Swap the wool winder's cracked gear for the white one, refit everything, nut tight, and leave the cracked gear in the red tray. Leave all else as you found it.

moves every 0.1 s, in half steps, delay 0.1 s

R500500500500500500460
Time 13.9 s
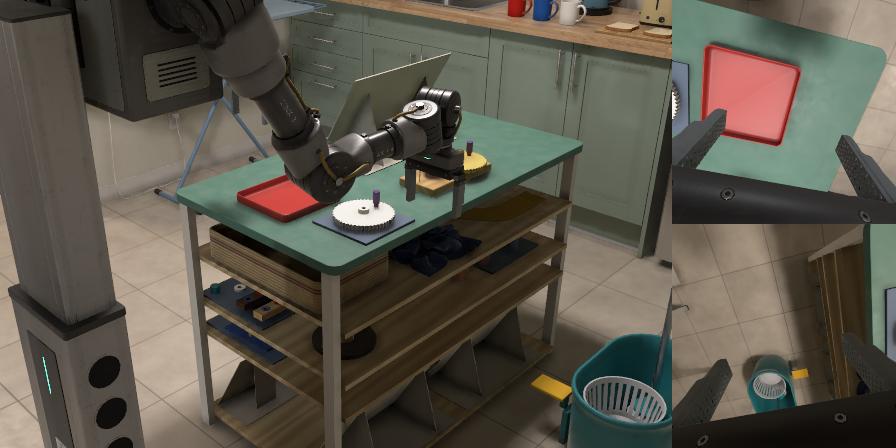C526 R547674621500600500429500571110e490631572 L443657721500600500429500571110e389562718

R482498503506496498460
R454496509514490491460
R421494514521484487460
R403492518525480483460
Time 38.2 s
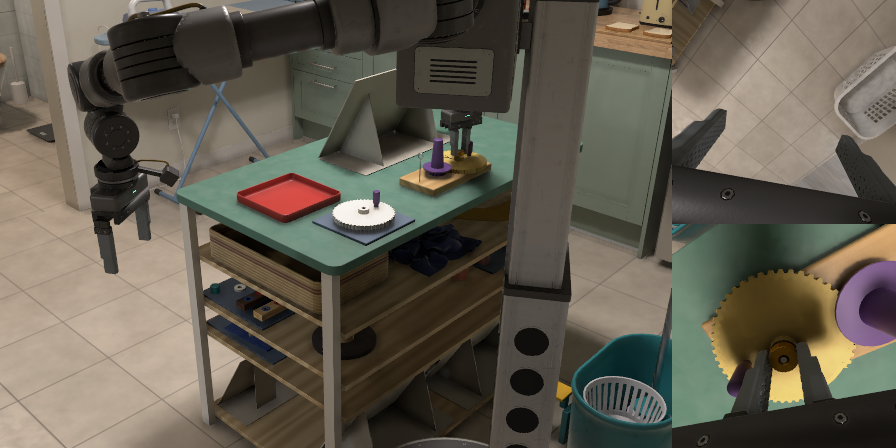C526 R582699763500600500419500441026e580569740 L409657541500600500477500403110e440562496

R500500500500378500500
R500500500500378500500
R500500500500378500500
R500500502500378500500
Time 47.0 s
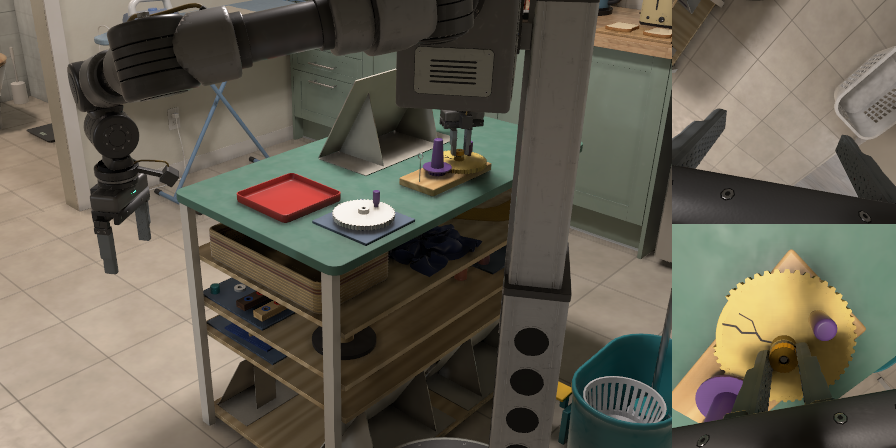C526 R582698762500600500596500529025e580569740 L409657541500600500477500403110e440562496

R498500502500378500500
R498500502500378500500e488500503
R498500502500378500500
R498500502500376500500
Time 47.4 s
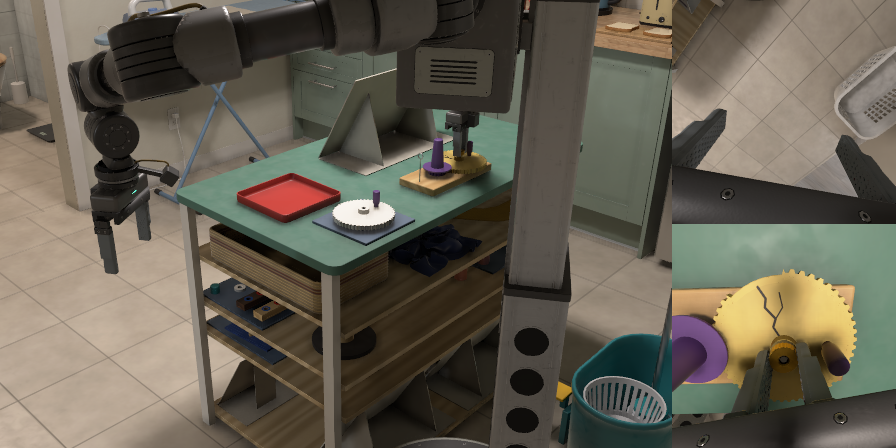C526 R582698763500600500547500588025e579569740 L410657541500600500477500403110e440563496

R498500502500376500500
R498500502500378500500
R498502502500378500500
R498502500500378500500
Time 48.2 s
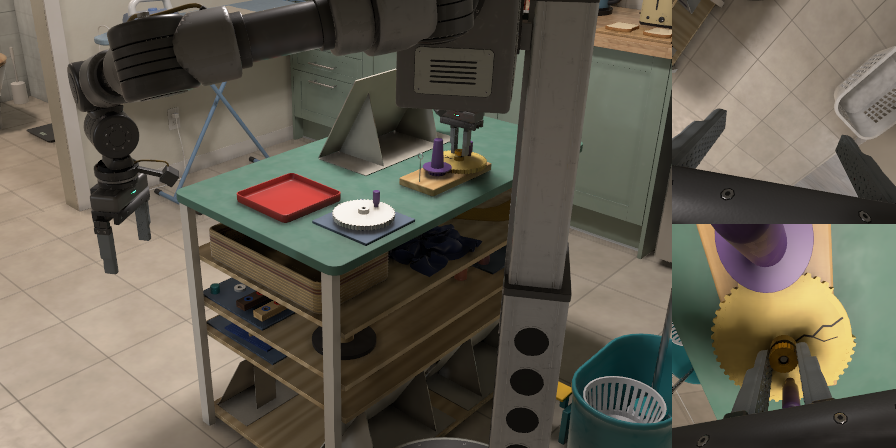C526 R582698763500600500424500565025e578569741 L409657541500600500477500403110e440563496

hold
R498502500500500500515
hold
hold
hold
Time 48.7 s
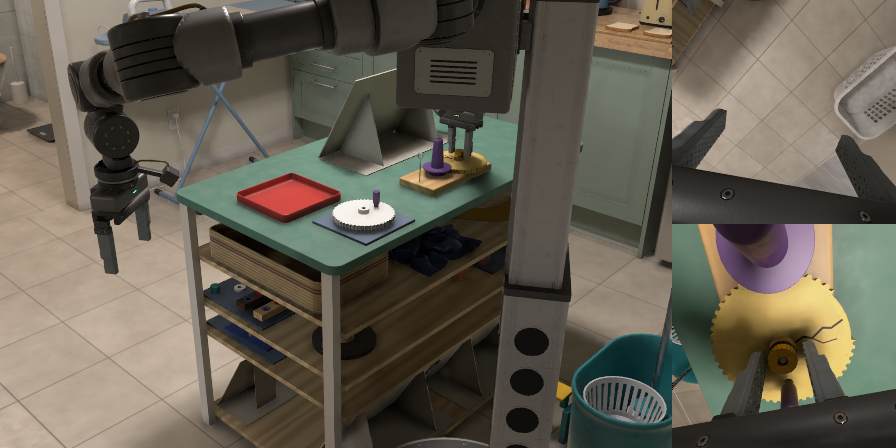C526 R582699763500600500424500565040e578569741 L409657541500600500477500403110e440563496

R502498500500524500500
R502498500500566500500
R502498500500602500500
R500500500500616500500
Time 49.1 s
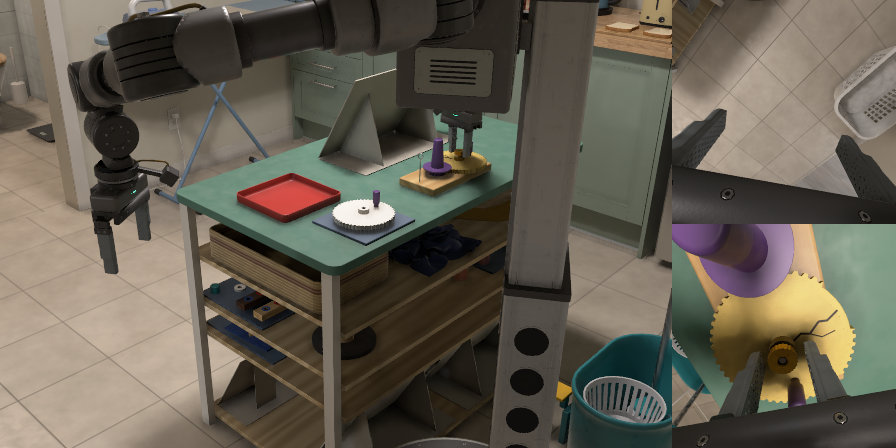C526 R582698763500600500443500582040e578569741 L409657541500600500477500403110e440563496

R500500500500618500500
R500500500500618500500
R500500500500618500500
R500500500500618500500
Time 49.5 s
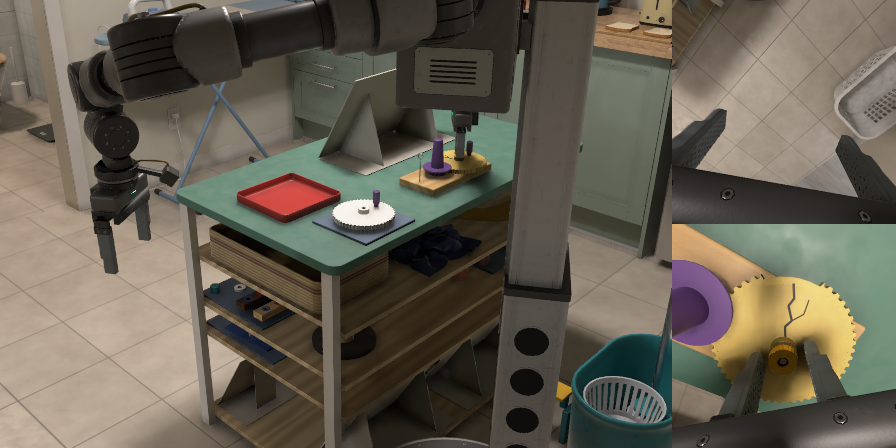C526 R582698763500600500516500599040e579569740 L409657541500600500477500403110e440563496

R502500498500618500500
R500500498500618500500
R500500500500618500500
R500500500500620500500
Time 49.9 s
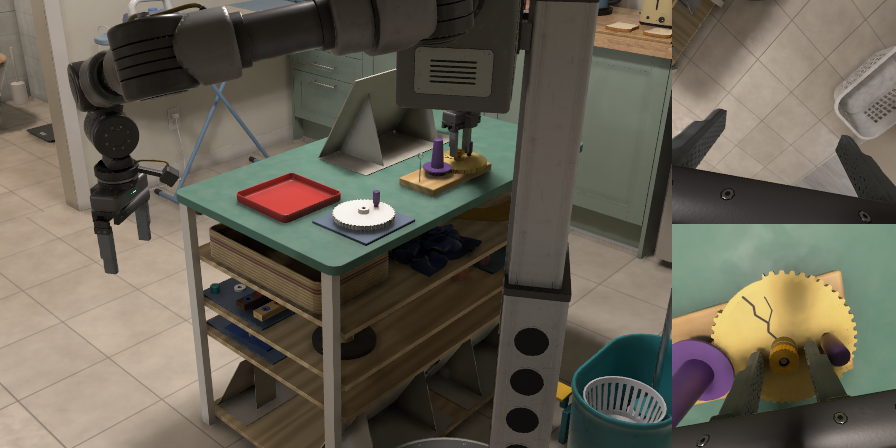C526 R582699763500600500581500559040e579569740 L409657541500600500477500403110e440563496

R500498500500618500500
R500498500500618500500
R500498500500618500500
R500500500500618500500
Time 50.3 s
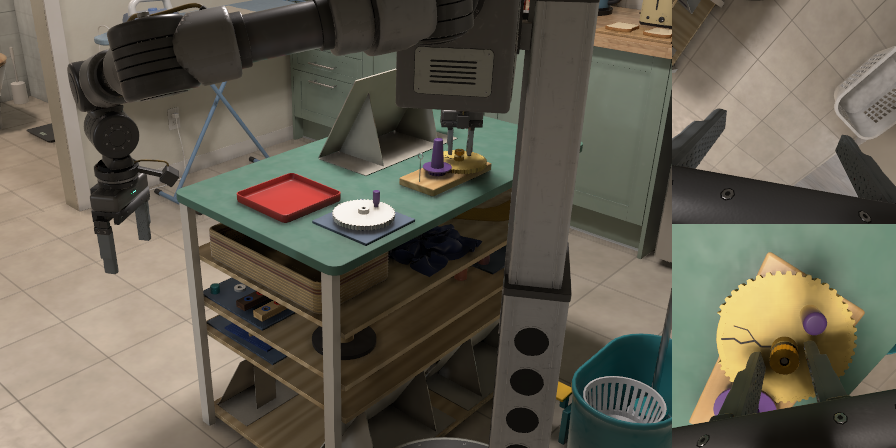C526 R582698763500600500599500486040e580569740 L409657541500600500477500403110e440563496

R500500500500620498500
R500500500500620500500
R500500500500620500500e496500500
R500500498500618500500
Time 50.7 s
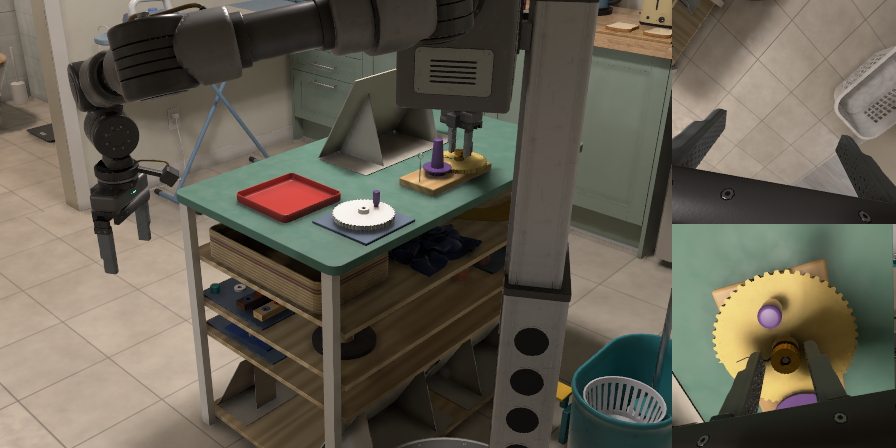C526 R582698763500600500560500420040e581569740 L409657541500600500477500403110e440563496

R500500500500618500500
R500500500500618500500
R502500500500620500500
R500500500500618500500
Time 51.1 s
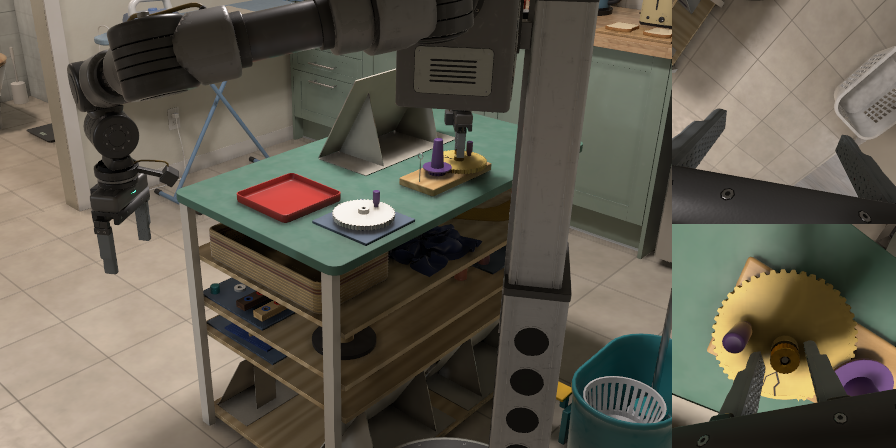C526 R582698763500600500487500401040e581569740 L409657541500600500477500403110e440562496

R500500500500618500500
R498500500500618500500
R500498498500606500500
R500496498500580500500
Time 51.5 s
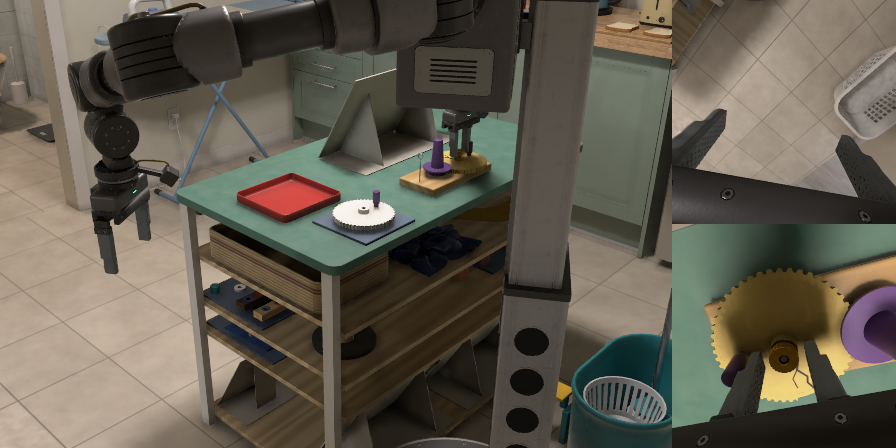C526 R582699763500600500422500438040e581569740 L409657541500600500477500403110e440562496

R502496500500548500500
hold
R500498500500506500500
hold
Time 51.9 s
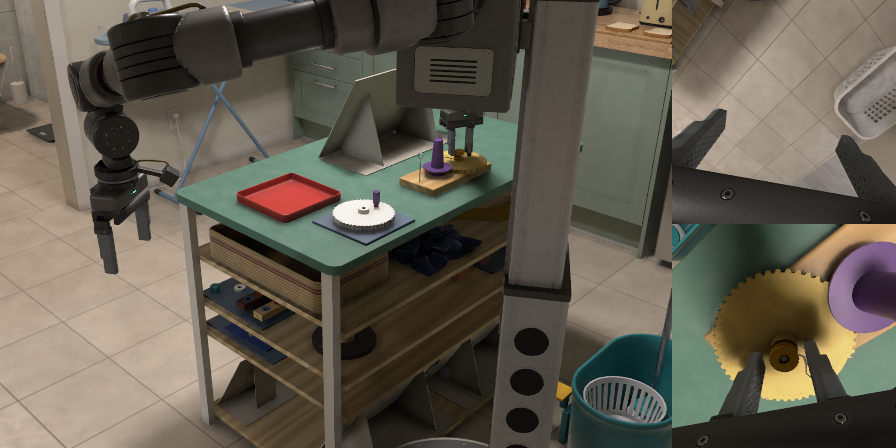C526 R582698763500600500407500463040e582569740 L409657541500600500477500403110e440562496

hold
R500500500500500500460
hold
hold
hold
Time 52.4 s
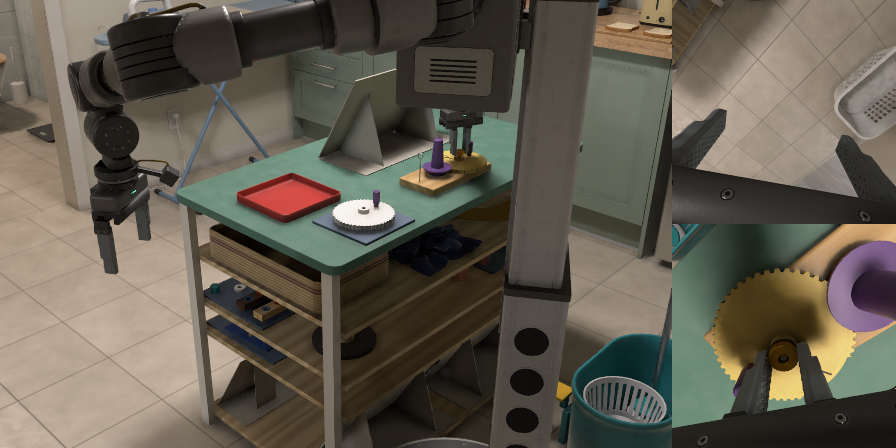C526 R582698763500600500407500464026e582569740 L409657541500600500477500403110e440562496

R500500498500492500500
R500500498500454500500
R500500498500414500500
R500500498500386500500
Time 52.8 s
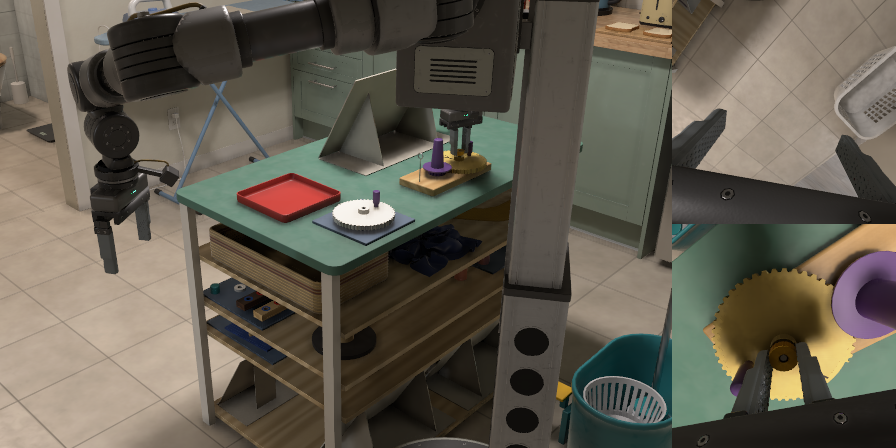C526 R582698763500600500414500448025e582569740 L409657541500600500477500403110e440562496

R502500500500380500500
R502500500500376500500
R502500500500378500500
R502500500500378500500
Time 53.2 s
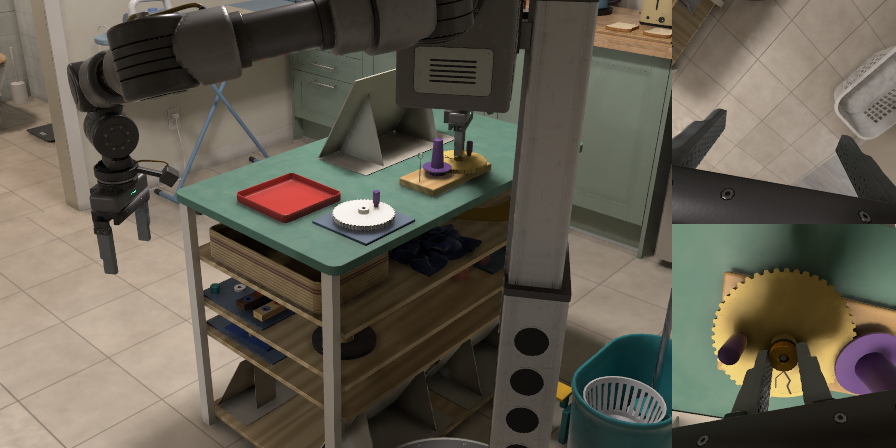C526 R581698763500600500476500403025e581569740 L409657541500600500477500403110e440562496

R502500502500378500500
R502500502500376500500
R502500502500376500500
R502500502500376498500
